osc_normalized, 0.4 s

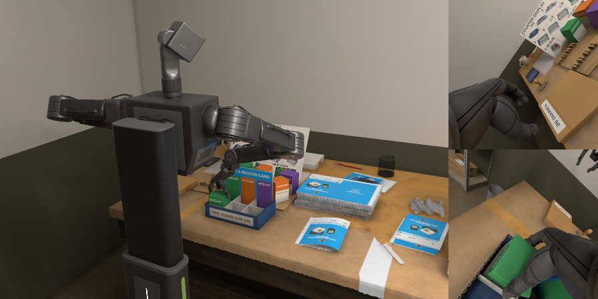R 367 36 892, -7 -14 -99, 2 99 -14, 72, tips 12 -4 105, 19 82 106, 5 79 106, -9 36 47, -18 35 43. L 395 458 1042, 19 16 -97, -98 9 -18, 40, tips 13 -13 104, 20 -65 106, 5 -66 105, -9 -34 55, -18 -33 50. Base. Camera -1024 -844 1672, 81 49 -33, 51 -86 -3

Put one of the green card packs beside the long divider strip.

[-0.002, 0.000, -0.003, 0.000, 0.000, 0.000, -0.91, 0.004, -0.165, -0.014, 0.010, 0.072, -0.013, 0.000, 0.096, 0.004, 0.000, 0.000, 0.000, 0.000, 0.000, 0.000, 0.000, 0.000, 0.000, 0.000, 0.000, 0.000, 0.01, 0.000, 0.000, 0.000, 0.000, 0.000, 0.000, 0.000, 0.000, 0.000, 0.000, 0.000, 0.000, 0.000, 0.000, 0.000, 0.000, 0.000, 0.000]
